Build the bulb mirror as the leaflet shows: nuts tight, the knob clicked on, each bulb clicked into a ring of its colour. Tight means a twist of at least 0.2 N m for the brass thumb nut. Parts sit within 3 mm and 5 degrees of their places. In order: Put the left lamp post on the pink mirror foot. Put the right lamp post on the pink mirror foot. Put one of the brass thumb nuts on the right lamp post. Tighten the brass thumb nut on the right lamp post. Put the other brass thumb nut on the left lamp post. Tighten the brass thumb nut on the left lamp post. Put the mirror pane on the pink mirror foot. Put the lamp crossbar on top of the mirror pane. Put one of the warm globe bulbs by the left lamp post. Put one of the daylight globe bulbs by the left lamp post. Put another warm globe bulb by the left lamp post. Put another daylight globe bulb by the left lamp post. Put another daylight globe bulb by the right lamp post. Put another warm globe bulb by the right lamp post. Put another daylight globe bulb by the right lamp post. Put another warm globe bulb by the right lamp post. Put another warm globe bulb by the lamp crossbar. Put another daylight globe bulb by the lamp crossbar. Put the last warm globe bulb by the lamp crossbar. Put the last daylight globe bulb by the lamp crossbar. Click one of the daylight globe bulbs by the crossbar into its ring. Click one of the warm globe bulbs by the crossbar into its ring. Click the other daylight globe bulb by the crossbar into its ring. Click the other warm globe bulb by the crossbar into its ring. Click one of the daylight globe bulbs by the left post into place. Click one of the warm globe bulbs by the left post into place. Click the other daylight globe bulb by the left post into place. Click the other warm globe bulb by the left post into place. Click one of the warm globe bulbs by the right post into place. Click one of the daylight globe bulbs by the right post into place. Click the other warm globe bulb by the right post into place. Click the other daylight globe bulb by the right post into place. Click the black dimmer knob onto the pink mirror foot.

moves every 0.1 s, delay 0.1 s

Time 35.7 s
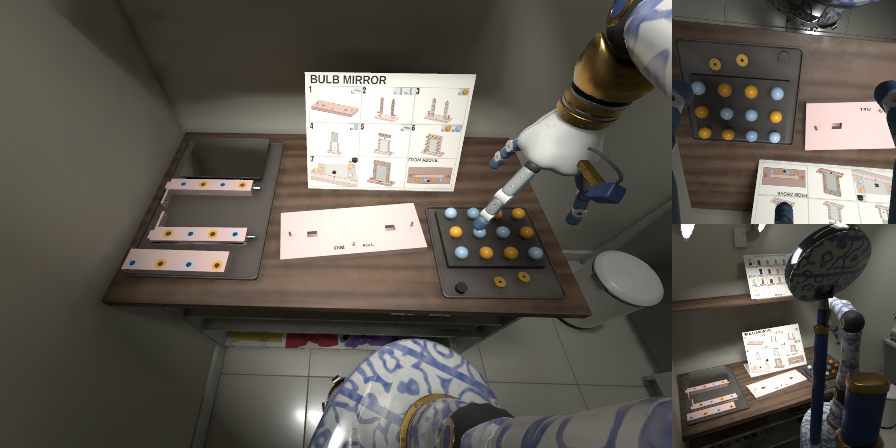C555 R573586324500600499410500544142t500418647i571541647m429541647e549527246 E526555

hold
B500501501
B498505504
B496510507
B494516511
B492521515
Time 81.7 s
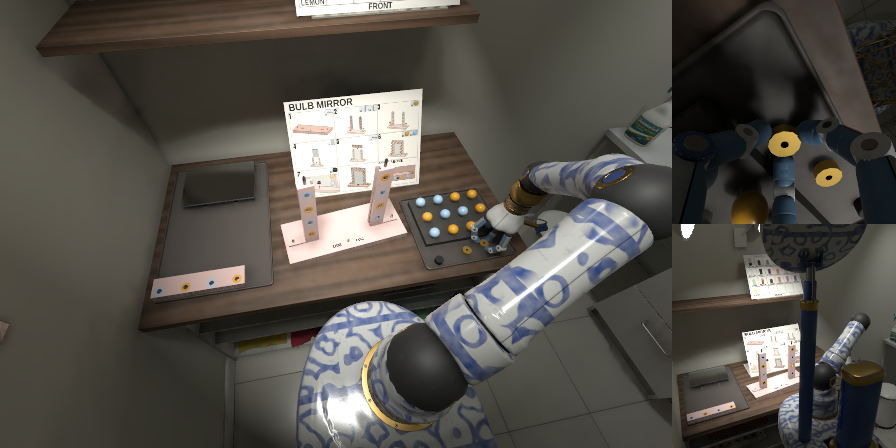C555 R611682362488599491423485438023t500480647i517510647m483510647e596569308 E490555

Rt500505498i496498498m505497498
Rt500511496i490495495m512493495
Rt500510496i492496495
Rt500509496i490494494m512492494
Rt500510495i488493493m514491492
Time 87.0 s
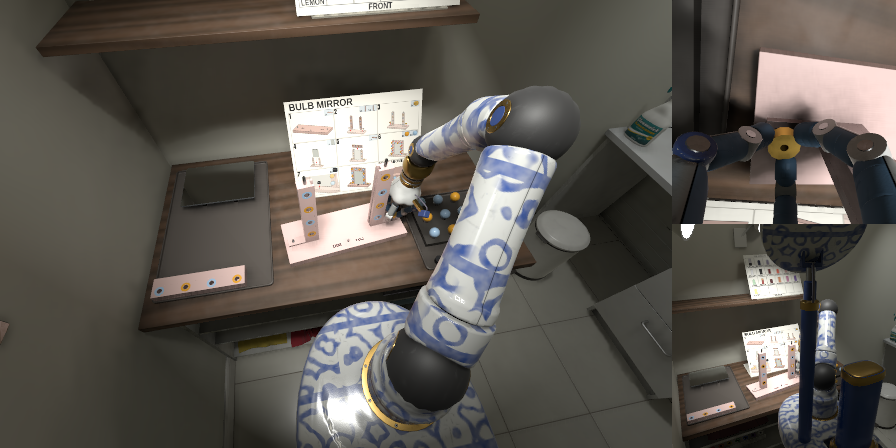C555 R545675383487599502401486508020t500483645i515509646m484511647e561555326 E490555

Rt500498500i502501500m498501499
Rt500496500i503502500m497502500
Ri503502500m497502500
Rt500497500i503502500m498501500
Rt500498501m498500500
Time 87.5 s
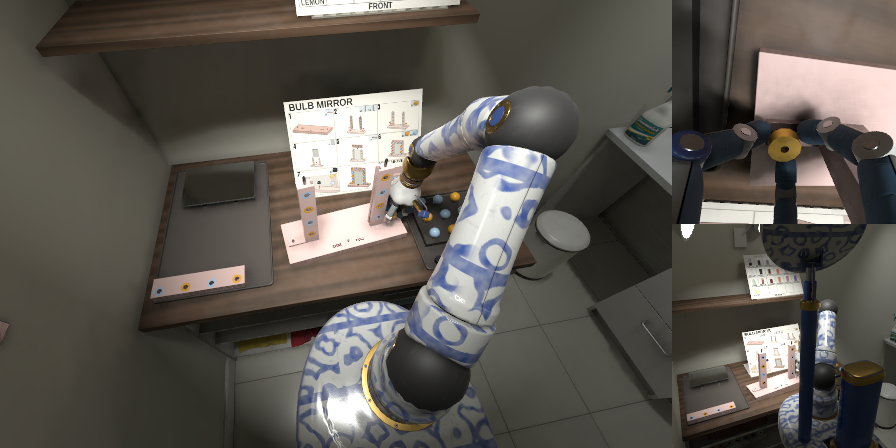C555 R545676383487599502401486508028t500478646i518510646m480513647e561555326 E490555

R500499500m500499500
R501495500499497502500i500500501
R502492501499493504500t500501500i499499501m502498500
R504493502499486509500t500503499i497498499m503497499
R506495503498479513500t500501500i499499500m501498500
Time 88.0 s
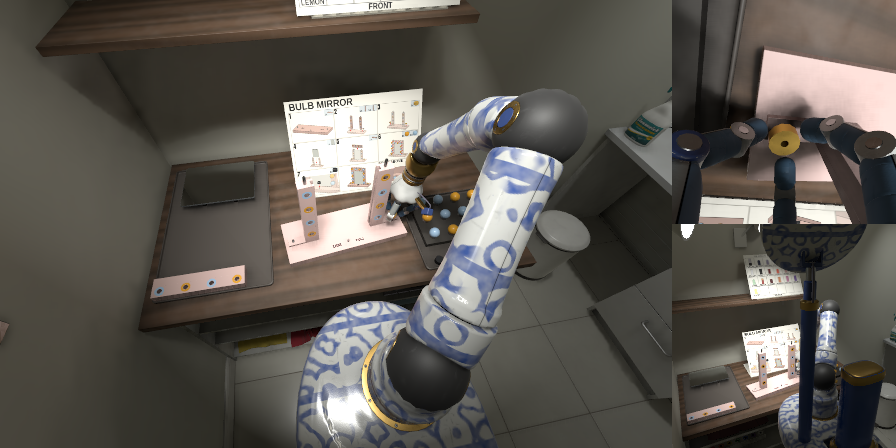C555 R546674384482598500402482501030t500477647i520511647m480512647e563555325 E490555

R507496503498477513500
R505497503499481511500
R502499501499489507500
hold
R500500500
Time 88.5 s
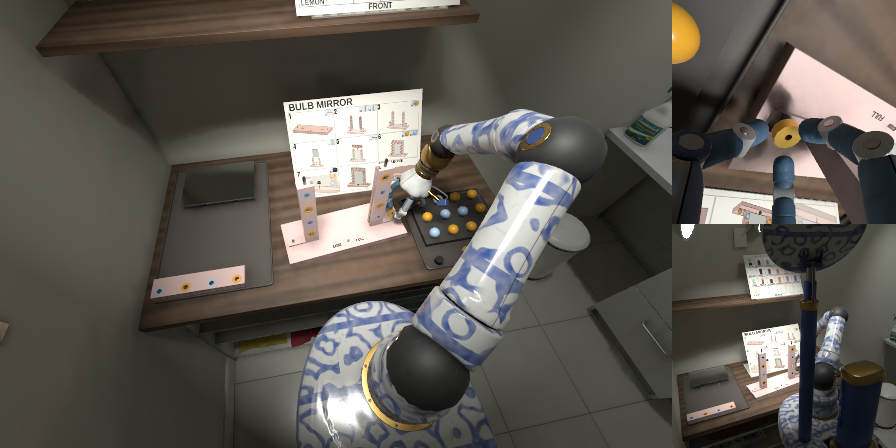C555 R547672384466593489411464473028t500478647i519511647m481511647e576565326 E490555

hold
R499500501
R490504506
R482507508
R487505499
R497502487
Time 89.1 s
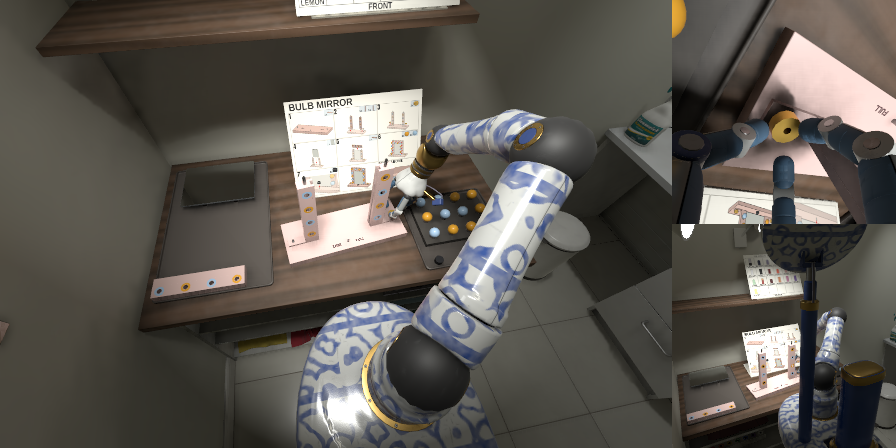C555 R544674386466593489411464473028t500478647i519511647m481511647e575567328 E490555

R503500477t500501500
R503500476500499501500t500504499
R506497497t500506499
R510494519
R500499524t500501500
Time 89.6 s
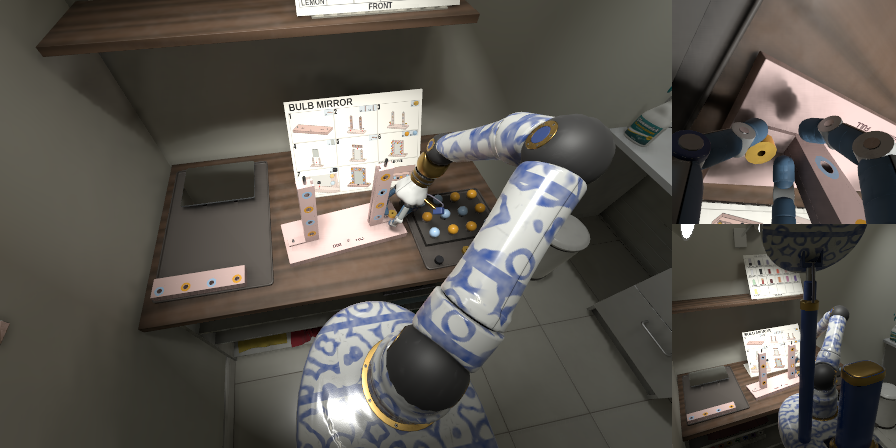C555 R545673380466593490411464472028t500478647i519511647m481511647e576563325 E490555

R488505514
R489504499t500499500
R497501486
R502500477
R503500476
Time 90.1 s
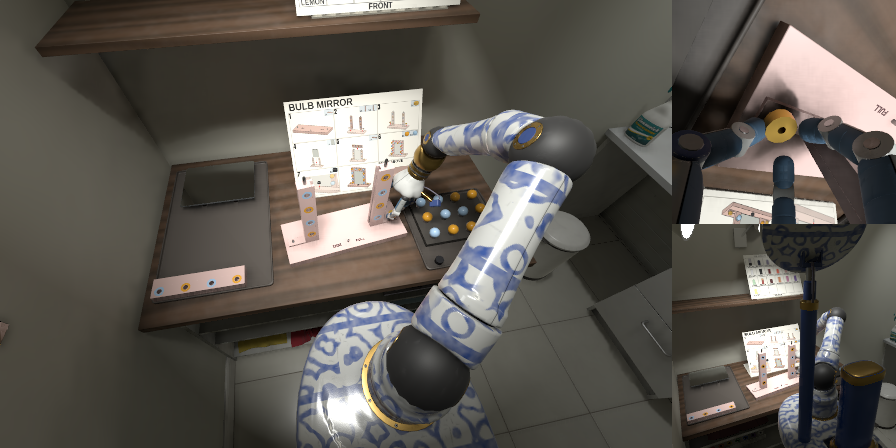C555 R543674385466593490411464472030t500475648i519511647m481511647e575565327 E490555

R507497496t500506498
R510494518t500506498
R500499523t500502499
R487505514t500499500
R488504499
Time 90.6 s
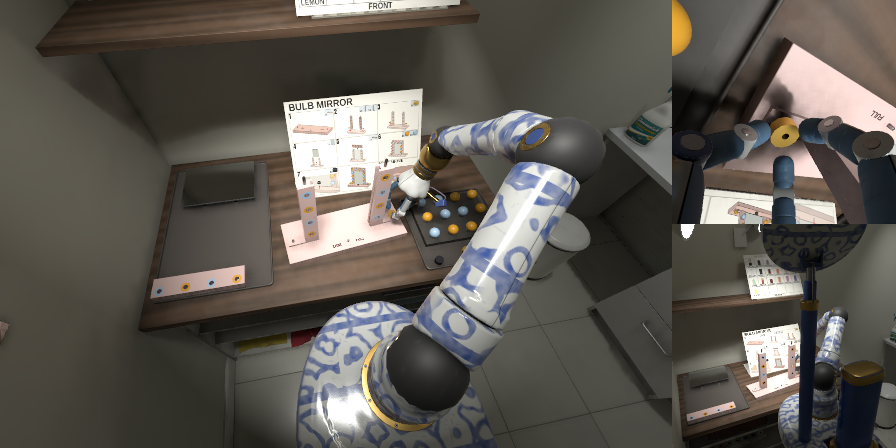C555 R545673385465593489411464472027t500480646i519511647m481511647e576566327 E490555

R498501486
R503500477
R503500476t500504500
R506497497t500506499
R510494519t500505499
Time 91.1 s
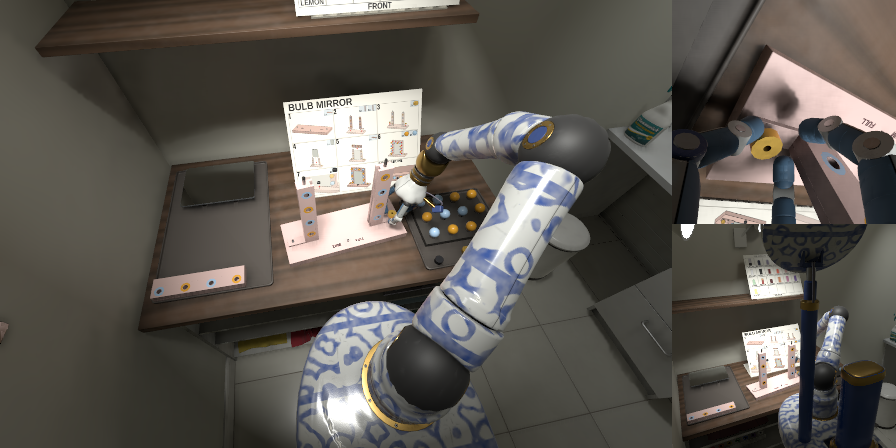C555 R544674380466593490411464472030t500475647i519511647m481511647e576563324 E490555

R500499524t500501499
R488504514
R489504499t500499500
R497502486
R502500477
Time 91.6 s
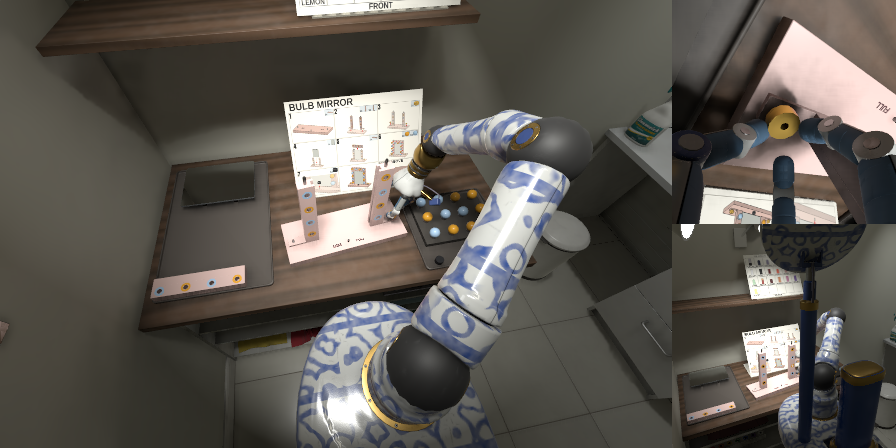C555 R543674386466593489411464472028t500478646i519511647m481511647e575567328 E490555

R503499476
R507497496t500506499
R510495519t500505499
R500499524t500502500
R487504514t500499500
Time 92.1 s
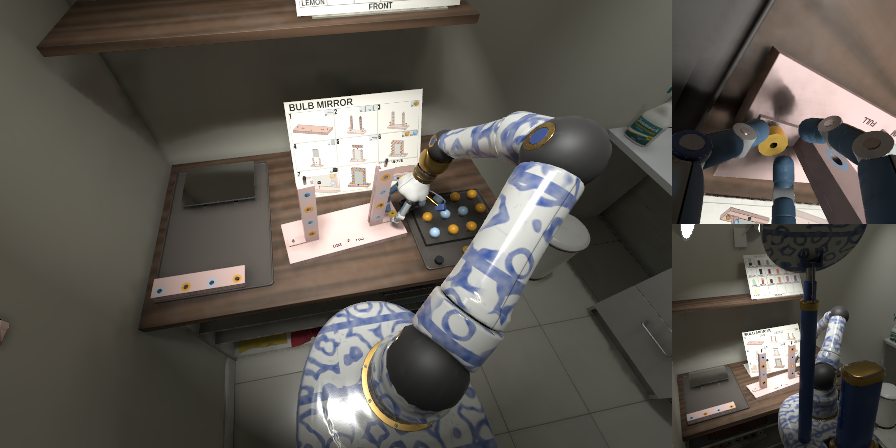C555 R546673383466593490411464472027t500479647i519511647m481511647e576565326 E490555

R488504498t500499500
R498502486
R503500477
R503499476
R506497496t500506498
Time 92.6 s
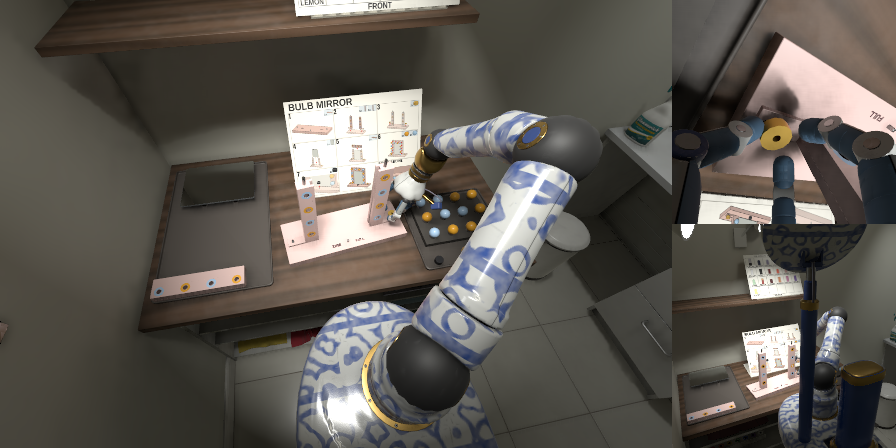C555 R544674382466593490411464472031t500473648i519511647m481511647e575564326 E490555

R510495519t500505498
R500499523t500502500
R488504514t500500501
R488504499t500499501
R497502486t500499500
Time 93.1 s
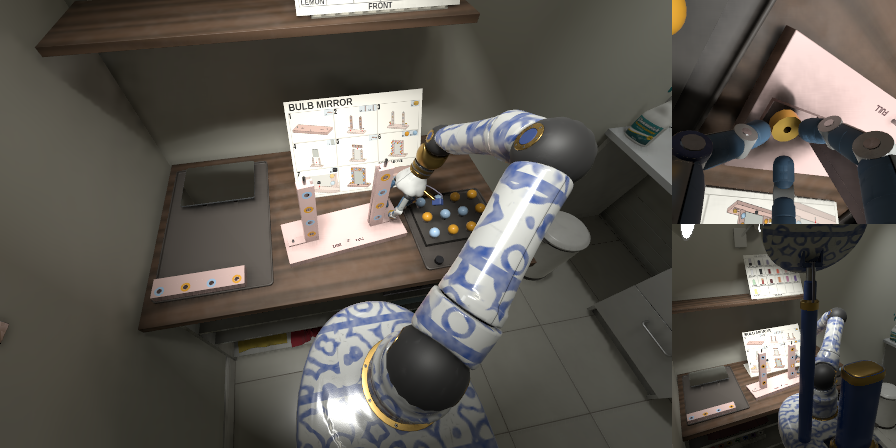C555 R544674386466593489411464472027t500479647i519511647m481511647e575567328 E490555

R502500477
R503499476
R507497496t500506498
R510495518t500506498
R500499523t500502499
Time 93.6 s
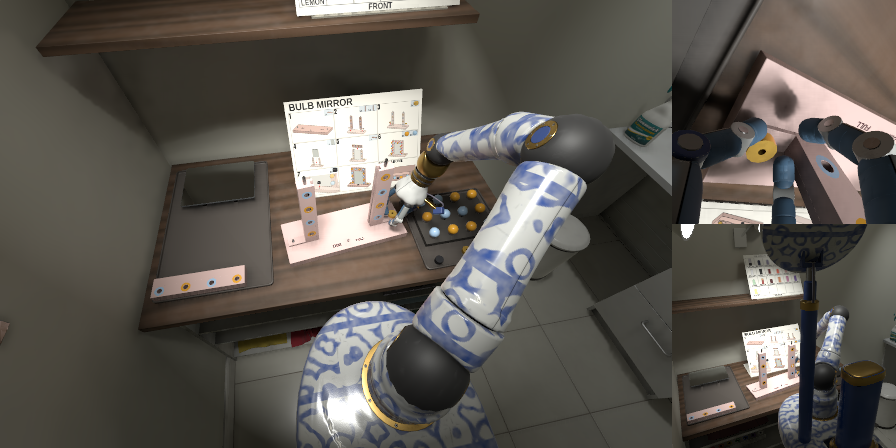C555 R545673381466593490411464472028t500477647i519511647m481511647e576563325 E490555

R488504514
R488504499t500499501
R497502486
R502500477
R503499476
